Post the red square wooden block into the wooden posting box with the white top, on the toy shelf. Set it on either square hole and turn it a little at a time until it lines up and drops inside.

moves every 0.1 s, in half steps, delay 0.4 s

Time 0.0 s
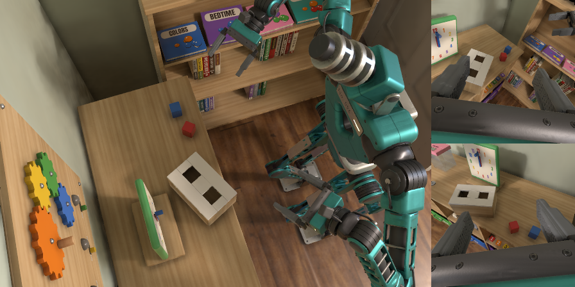C567 R499788432441544432420484559094e585752518 L539774331429534562562488578094e614815272

hold
L492508511
L480520525498500500500
L465534545498498498500
L452548563496496497500
L444556574496496497500e435510514
L442558576496496497500e418526532
L442558576497496495500
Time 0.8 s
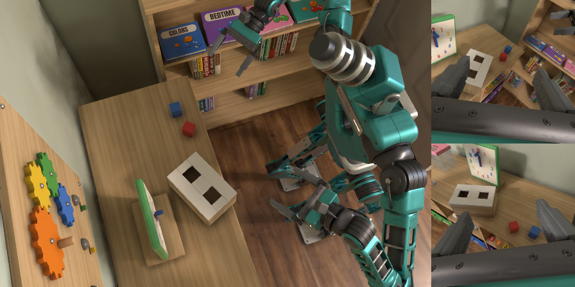C567 R499788432441544432421484559094e585752517 L534778336429535561561488578094e611814272

L442558576495496495500
L441560578494496497500
L442560576494496497500
L444560574495496495500
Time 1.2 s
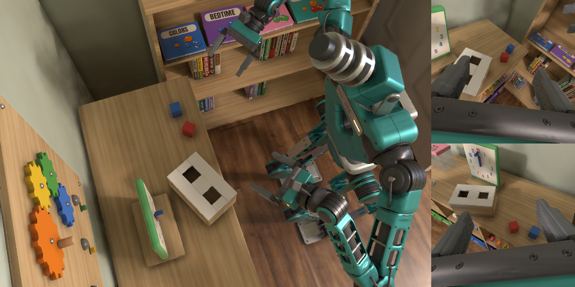C567 R499788432441544432421484559094e585751517 L522791352428539558559489580094e595819278

L442562574495496495500
L442564574495496495500
L442564574495494495500
L442564574495494495500
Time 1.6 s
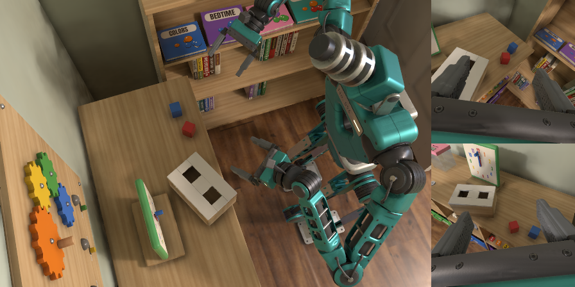C567 R499788432441544432421484559094e585751517 L509804369428544554556490582094e580826291

L444564572493494495500
L444568570493494493500
L443570568493494493500
L443572566491494493500
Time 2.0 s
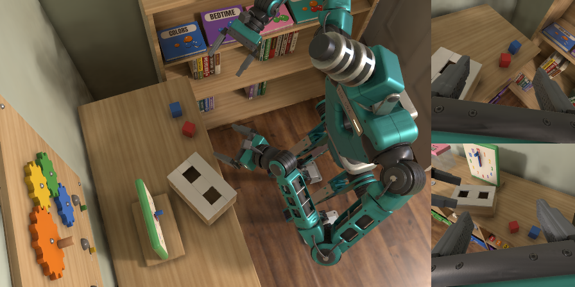C567 R499788432441544432421484559094e585752517 L496818385428548550553492584094e571832307

L445574564491492493500
L453572557491490493500e475490567
L461564544489492492500e469476546
L471552528491492493500e469470528
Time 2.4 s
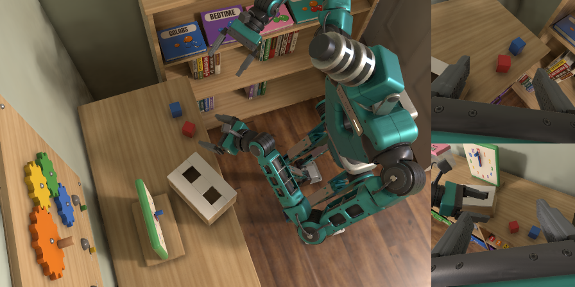C567 R499788432441544432421484559094e585752517 L484833400429555544549495587094e564833323

L482542513493492493500e477476519
L491526507495496495500
L496512501
hold
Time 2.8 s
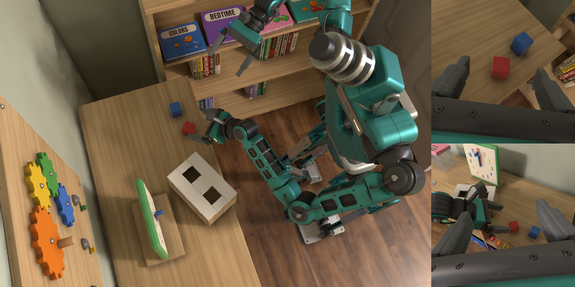C567 R499788432441544432421484559094e585752517 L475847410429562535543499590094e558828334

hold
L500502500
L496510501
L491522505500498500462e495494505
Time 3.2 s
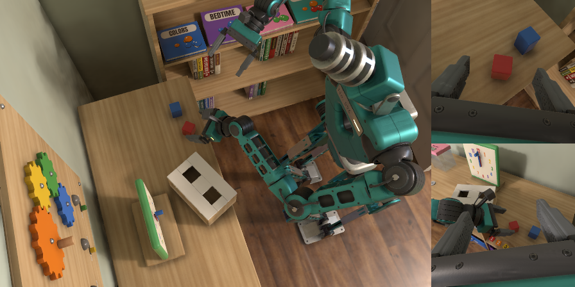C567 R499788432441544432421484559094e585752518 L474850411430564532542500591094e556827335

L486536510e491490509
L482546511e490490515
L484544510500498498500e494492515
L489534506e494492513
L491526505e496494510
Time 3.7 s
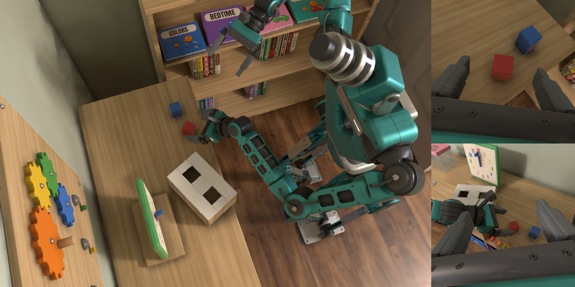C567 R499788432441544432421484559094e585752518 L473853412430564532541500591094e556826336

L493520503e499496508
L498510502
hold
hold
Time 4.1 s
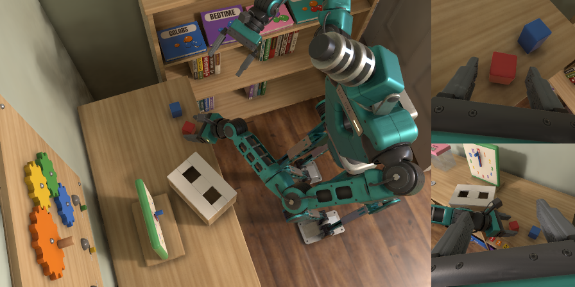C567 R499788432441544432421484559094e585752518 L469862413430565531540500592062e554824340

L500500500
L500500500500500500466
hold
hold
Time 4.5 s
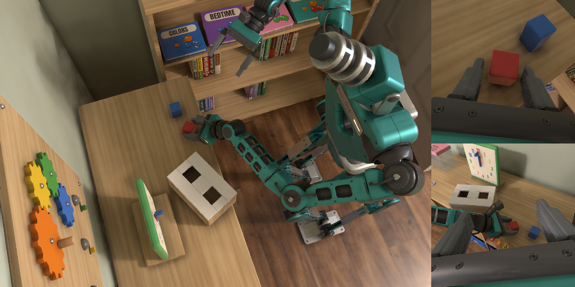C567 R499788432441544432421484559094e585751517 L469864414430564531540500592056e554824340

hold
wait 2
L500496500
L500480498e489486490
L499456496e477468476
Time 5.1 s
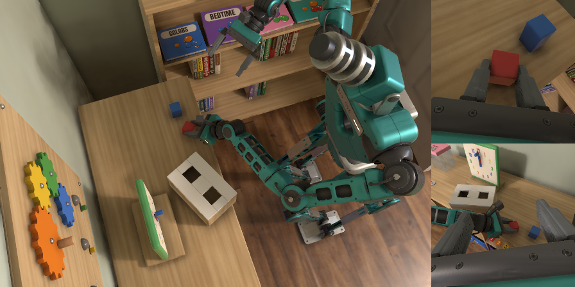C567 R499788432441544432421484559094e585751518 L469864414430564531540500592038e554824340

L500430486e468448461
L502412472e472446449
L503412456500502500500e483456441
L505420442500504500500
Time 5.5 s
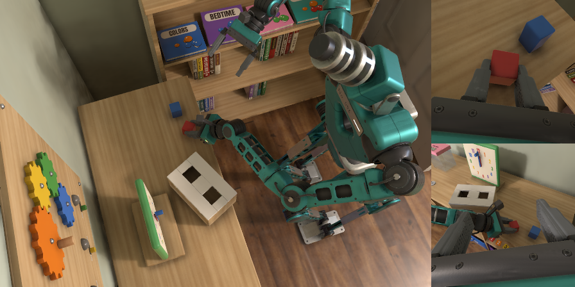C567 R499788432441544432421484559094e585752518 L469861413430564531540500592037e552821338

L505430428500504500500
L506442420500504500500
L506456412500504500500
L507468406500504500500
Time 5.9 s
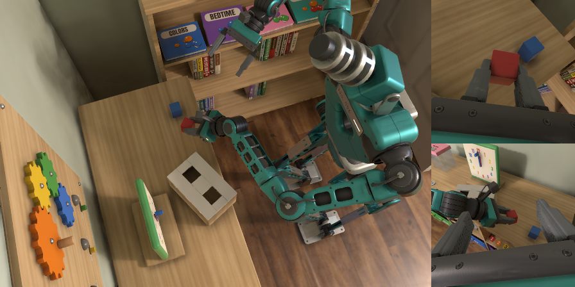C567 R499788432441544432420484559094e585752518 L469843406430564532541500591037e548811325

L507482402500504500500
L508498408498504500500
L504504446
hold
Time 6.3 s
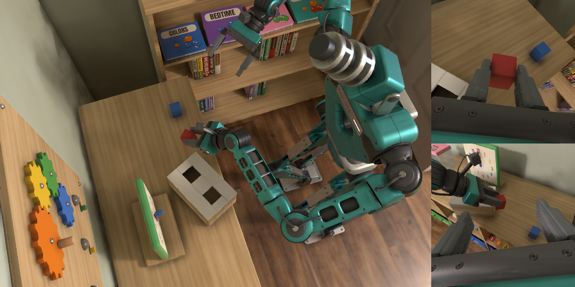C567 R499788432441544432420484559094e585752518 L471831388431564534544500590024e552806308

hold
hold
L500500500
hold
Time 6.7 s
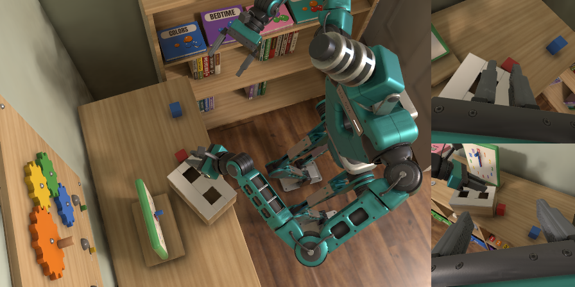C567 R499788432441544432420484559094e585752518 L473830373432564535546500589022e557806298

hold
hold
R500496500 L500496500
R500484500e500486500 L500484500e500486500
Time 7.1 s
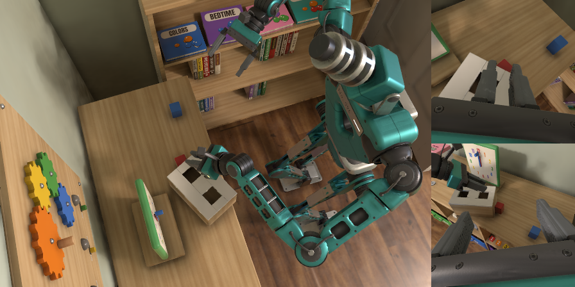C567 R499788432441544432420484559094e585752517 L472830373432565535546500589022e557806298

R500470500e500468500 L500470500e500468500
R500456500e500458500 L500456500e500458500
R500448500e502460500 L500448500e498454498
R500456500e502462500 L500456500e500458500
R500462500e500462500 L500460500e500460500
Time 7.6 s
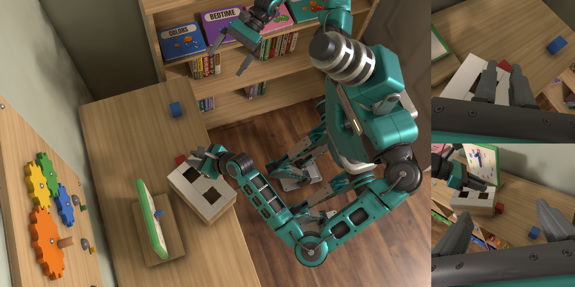C567 R498786432441544432421484559094e585748518 L472828373432565535546500589022e557802298

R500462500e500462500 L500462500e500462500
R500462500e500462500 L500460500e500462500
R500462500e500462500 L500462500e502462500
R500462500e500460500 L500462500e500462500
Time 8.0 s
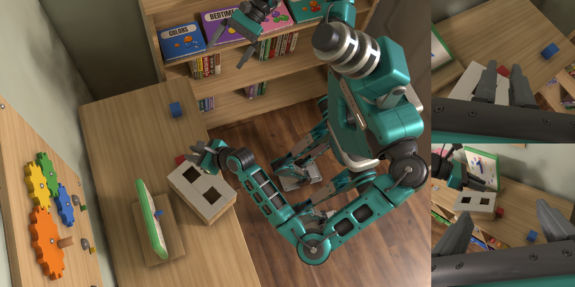C567 R499776432441544432421484559094e585740518 L473818373432565535546500589022e557793298

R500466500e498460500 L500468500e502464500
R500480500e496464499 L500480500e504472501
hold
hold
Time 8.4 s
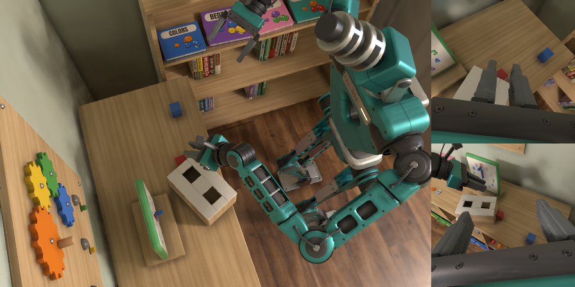C567 R499767432441544432421484559094e585731518 L473809373432565535546500589022e557784298

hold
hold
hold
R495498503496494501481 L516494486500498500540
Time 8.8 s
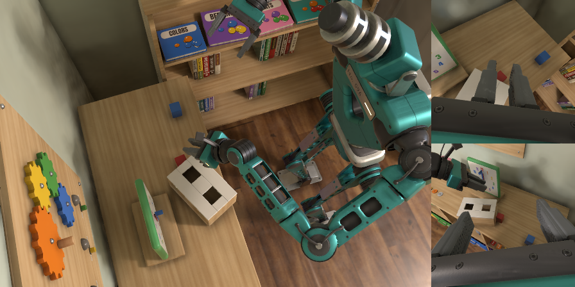C567 R499764432441544432421484559094e585726518 L473806373432565535546500589022e557781298

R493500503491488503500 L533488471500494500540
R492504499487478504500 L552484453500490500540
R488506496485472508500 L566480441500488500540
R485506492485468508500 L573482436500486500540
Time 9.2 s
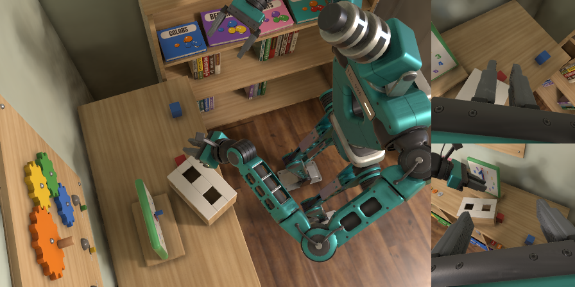C567 R498764432441544432420484558094e585730519 L473805373432565535546500589022e558781297

R484506487485468508500 L575484435500486500540
R479510480488466510500 L575486435500486500537e568488442
R474514474494466511500 L573488436500488498500
R462526456505470509500 L564492443500490498500
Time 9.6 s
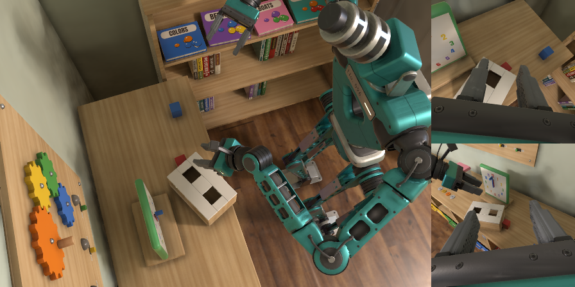C567 R496764432453533418412487545075e578747522 L485801362429564529539501592052e568781286

R453538440517474507500 L552496451500490500500
R451550436528482500500 L538498463500492500500
R453556440533492497500 L528498476500494500500
R458560447535496495500 L516498488
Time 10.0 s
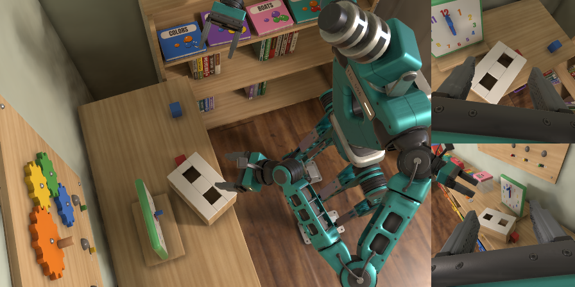C567 R491767427474525407404483522075e562753520 L501798348427564522529500596088e583778275

R461564453537498494500
R462570458536500491500e425490446 Le500502500
R464574458536498491500
R466580460536496491500
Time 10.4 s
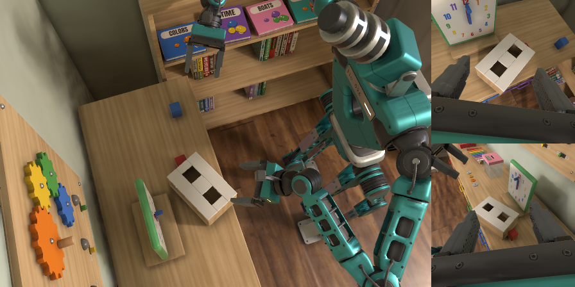C567 R481778413485544411402480506075e540754511 L509798341425564518524500597094e591777271

R465588462534494491500
R467594464532492491500
R469598465530488491500 L500500500
R473600467528486492500
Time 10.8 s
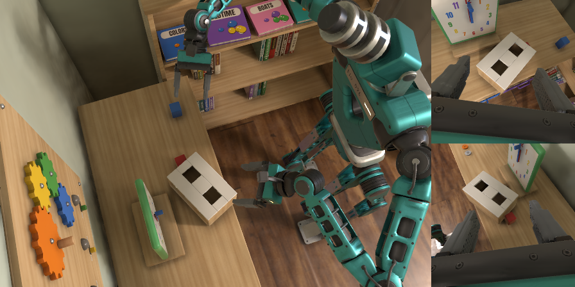C567 R473794403491567427401485499075e523753497 L510798341425564518524500597094e591777271

R476602472523482494500e462528409
R478602474519478497500
R479602477516476499500
R485590479512476500500
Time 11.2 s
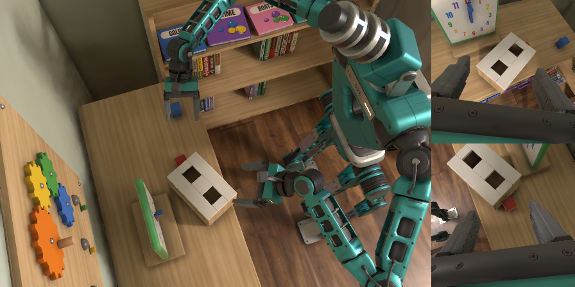C567 R466815395502583444401494488075e511757478 L509798341425564518524500597094e591777271

R488574484508478503500
R491554491506484503500
R495536495504488503500
R497518495
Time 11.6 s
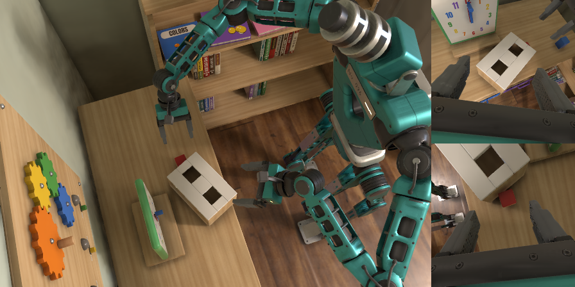C567 R461837390513590458404500471075e506767458 L509798341425564518524500597094e591777271

hold
hold
R500500502
R500502502
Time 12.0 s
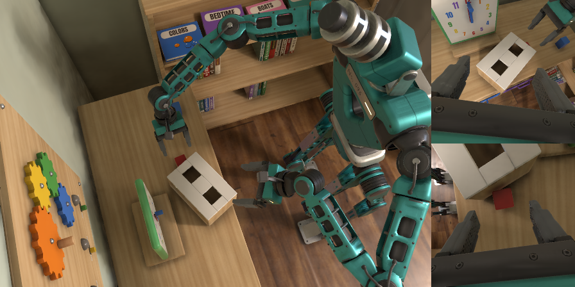C567 R460848387517591463408500460075e507772449 L509798341425564518524500597094e591777271

R500512498
R501526494500500500481
R505542493
R505554491500498500500
